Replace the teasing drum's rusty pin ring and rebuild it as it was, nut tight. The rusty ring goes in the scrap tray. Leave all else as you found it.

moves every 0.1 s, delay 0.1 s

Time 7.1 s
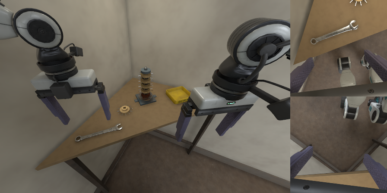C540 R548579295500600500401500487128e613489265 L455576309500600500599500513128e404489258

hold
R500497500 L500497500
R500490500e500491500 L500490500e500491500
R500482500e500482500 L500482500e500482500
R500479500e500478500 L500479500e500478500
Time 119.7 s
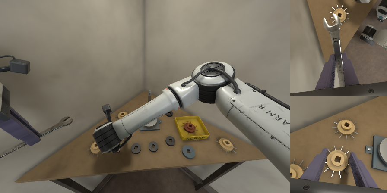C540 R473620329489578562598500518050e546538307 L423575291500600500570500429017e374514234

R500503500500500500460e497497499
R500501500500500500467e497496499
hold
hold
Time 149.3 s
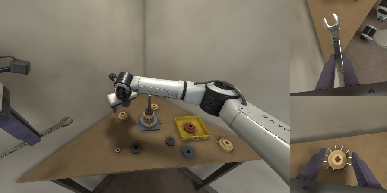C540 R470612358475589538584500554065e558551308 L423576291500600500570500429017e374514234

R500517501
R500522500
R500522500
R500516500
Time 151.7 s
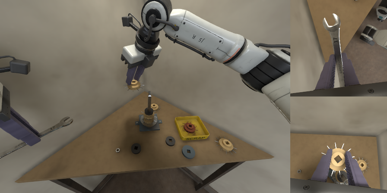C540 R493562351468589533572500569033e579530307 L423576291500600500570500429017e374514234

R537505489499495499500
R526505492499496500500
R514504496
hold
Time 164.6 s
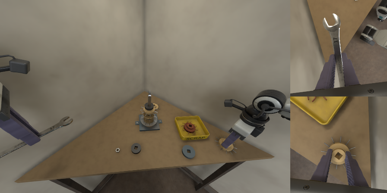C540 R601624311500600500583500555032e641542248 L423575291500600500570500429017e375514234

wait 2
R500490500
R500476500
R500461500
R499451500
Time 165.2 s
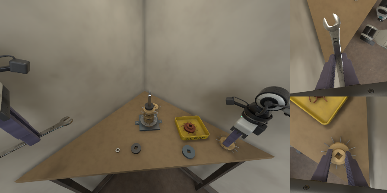C540 R601619311500600500583500555032e641541247 L423575291500600500570500429017e374514234

R494446502
R487446505
R473452510e491499533 Le500499500
R459459515e484499547
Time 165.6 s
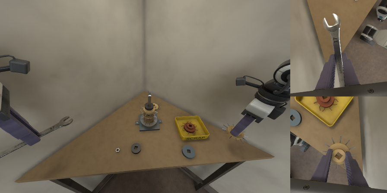C540 R599599311500600501583500555032e640540250 L423575291500600500570500429017e374514234

R449467519e476498555
R444474520e469494556
R442475521e466486552
R442475521e463474545
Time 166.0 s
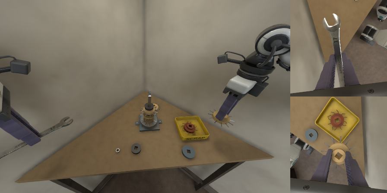C540 R578581319501600500583500555032e631539273 L423576291500600500570500429017e374514234

R442475521e461464537
R442475521e457459531
R442476521e454462526
R443477521e450470523
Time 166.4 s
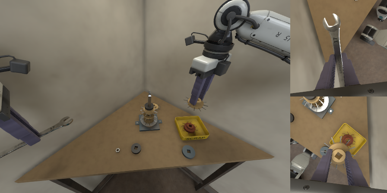C540 R552570329501600499583500555032e612524291 L423575291500600500570500429017e374513234

R444483521
R446490520
R449498519
R453504517
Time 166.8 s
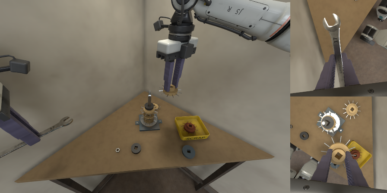C540 R528562338501600499584500555032e589514301 L423575291500600500570500429017e375513234

R463507514
R474506510
R487504506
hold
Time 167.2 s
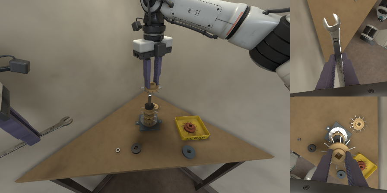C540 R511563344501600500584500555032e572514304 L423575291500600500570500429017e375513234

hold
R500500500
R500501500
R500508500
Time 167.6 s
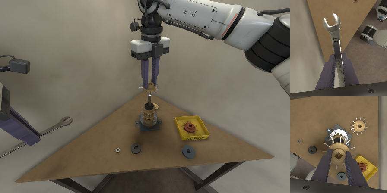C540 R510564345500600500583500555032e571514305 L423575291500600500570500429017e374514234

R500516500
R500521500
R500524500
R501529500
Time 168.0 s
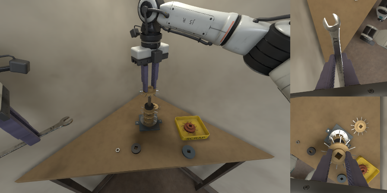C540 R510570345500600500583500555032e572517306 L423575291500600500570500429017e374514234

R500533500
R500534500
R499529500
R499519500
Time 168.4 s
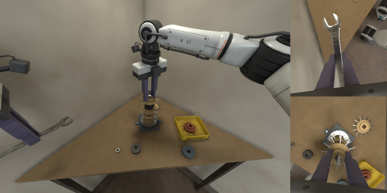C540 R510584345500600500583500555032e575524307 L423575291500600500570500429017e374514234

R499510500500500500518
hold
hold
hold
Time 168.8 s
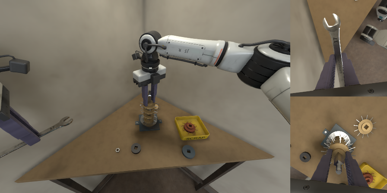C540 R510589345501600500583499555032e575527308 L423575291500600500570500429017e374514234

R500500500
hold
hold
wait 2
R500491500
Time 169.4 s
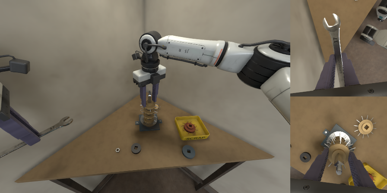C540 R510589345500600500583500555050e575527307 L423575291500600500570500429017e374514234

R502482497
R510478484
R518482470500500500526
R513498461e527494493
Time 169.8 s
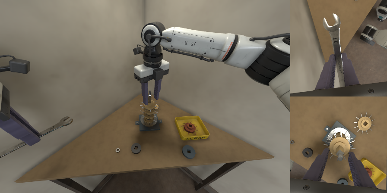C540 R513582340500600500583500555050e578524306 L423575291500600500570500429017e375514234

R501516458e517501496
R486532461
R476541468
R472543472
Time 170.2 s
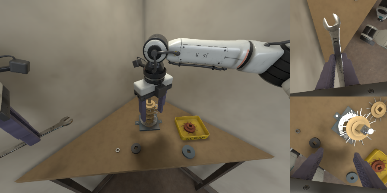C540 R512589325500600501583499555076e585524305 L423575291500600500570500429017e374514234

R472542472
R474540473
R477537475
R482528482
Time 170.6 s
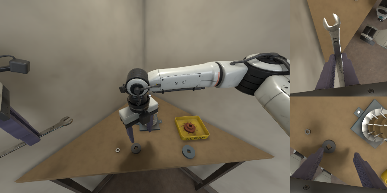C540 R499609311501600500583499555076e575532308 L423575291500600500570500429017e375514234

R488518488
R494508494
R498503498
hold
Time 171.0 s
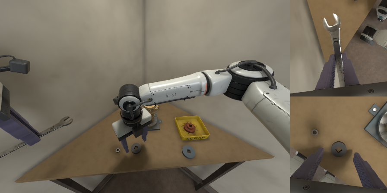C540 R494616306501600500583500555076e568537309 L423575291500600500570500429017e375514234

hold
hold
hold
R500508500500500500486
R500517500
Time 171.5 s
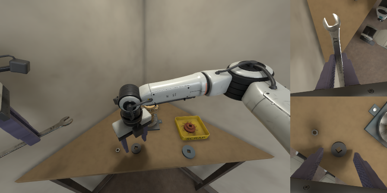C540 R494616307500600500583500555076e568537309 L423575291500600500570500429017e374514234

R500523500
R500523501
R500516500
R500508500500499501460
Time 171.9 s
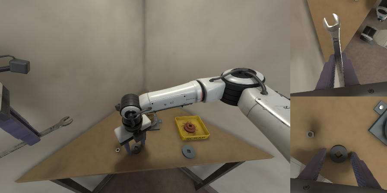C540 R495626307501600500583500555062e568542309 L423575291500600500570500429017e374514234

R500502500500500501460
R501501500500500500460
R501501500500500500490
R500501500500500500490
R500501500500500500490
hold
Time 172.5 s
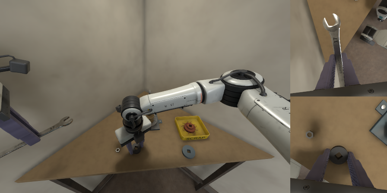C540 R494627307500600500583500555045e568543309 L423575291500600500570500429017e374514234

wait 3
R501490500
R501477500
R500462500
R500451500e503472499
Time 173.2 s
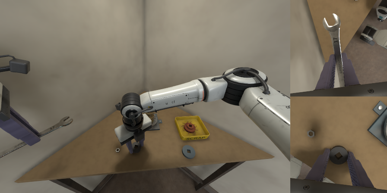C540 R495622307499600500583500555045e569540309 L423575291500600500570500429017e374514234

R500446502e502467497
R502445506500498499500e503470496
R505444512500496499500
R508443519500495500500
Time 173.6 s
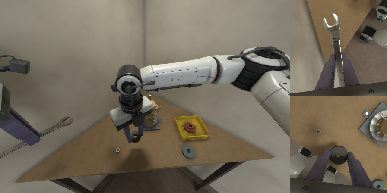C540 R495599308500600500583500556045e570527308 L423575291500600500570500429017e375513234

R511444525499494500500
R512446530499492500500
R515456537500491500500
R517467542501491499500
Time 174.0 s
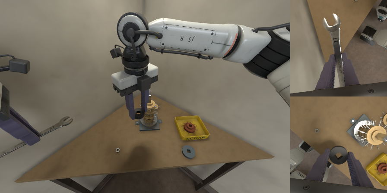C540 R499574319499600499577501564045e573518306 L423575291500600500570500429017e374513234

R518484545501492499500
R517498544501493500500
R515504537501494500500
R511505527501496500500
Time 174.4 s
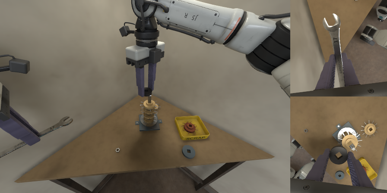C540 R507566337500600499568501573045e573516305 L423575291500600500570500429017e375513234

R505503513
R502501504
hold
hold
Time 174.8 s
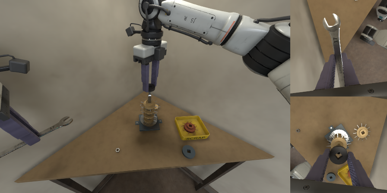C540 R510567344500600500565500576045e572517306 L423575291500600500570500429017e375513234

R499507500
R499514500
R500519500
R500521500
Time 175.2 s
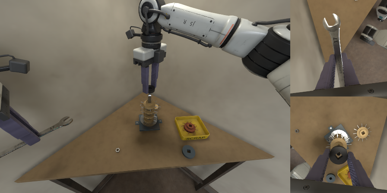C540 R510570344500600500566500576045e573519306 L423575291500600500570500429017e375513234

R500523500
R500524500
R500523500
R500521500
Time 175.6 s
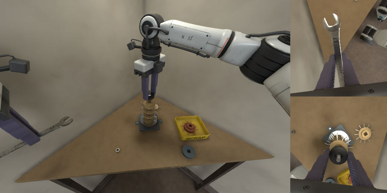C540 R510580345500600500566500575045e575524307 L423575291500600500570500429017e374513234

R500514500
R500507500500499500517
R500502500
hold
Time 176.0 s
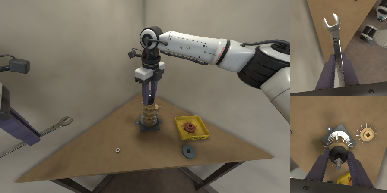C540 R510586344500600500565500576045e575527307 L423575291500600500570500429017e374513234

hold
hold
hold
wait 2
R500490499
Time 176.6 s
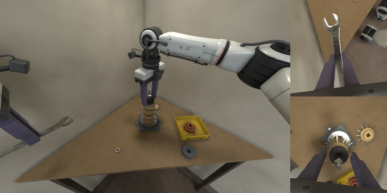C540 R510586344500600500565500576062e575527307 L423575291500600500570500429017e374513234

R503481497
R516477487
R532481478500501500503
R544495483500503500500
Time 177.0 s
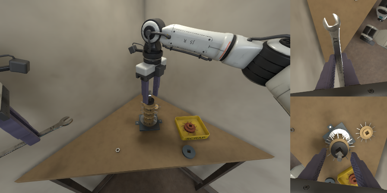C540 R512581343500600500565500576062e579524306 L423575291500600500570500429017e375513234

R550512496499504500500e544505487
R547526513499506500500
R537533527499507499500
R519536539500507499500
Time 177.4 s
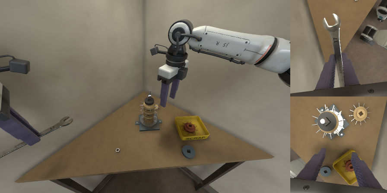C540 R533583340499600500570500572065e597526301 L423575291500600500570500429017e374514234

R500536546500507500500
R484536546500507500500
R475535543501506499500
R468531537501506499500
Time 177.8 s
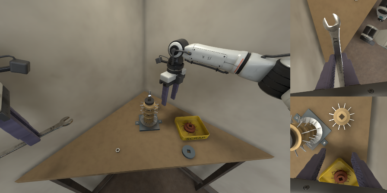C540 R537597356499600499576501565065e588534305 L423575291500600500570500429017e374514234

R466528531502506500500
R471522523502504500500
R479515515502503500500
R488508508
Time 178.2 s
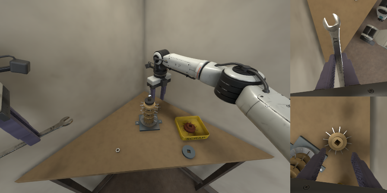C540 R523611372500600499582501557065e563541309 L423575291500600500570500429017e375513234

hold
hold
hold
R499508500500500500485
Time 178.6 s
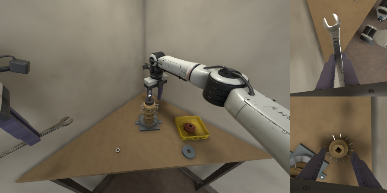C540 R520614374500600500583500556065e558542309 L423575291500600500570500429017e374514234

R499517500
R500522500
R500521500
R500516500
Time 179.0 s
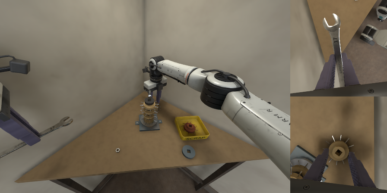C540 R520620374500600500583500556050e556545309 L423575291500600500570500429017e374514234

R500508500500500500460
R500502500500500500460
R499501500500500500467
hold
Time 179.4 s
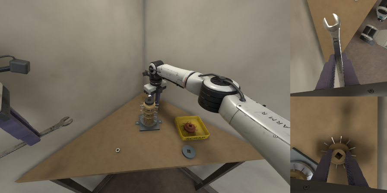C540 R520624374500600500583500556032e555547308 L423575291500600500570500429017e374514234

hold
hold
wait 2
R500491500
R500479500
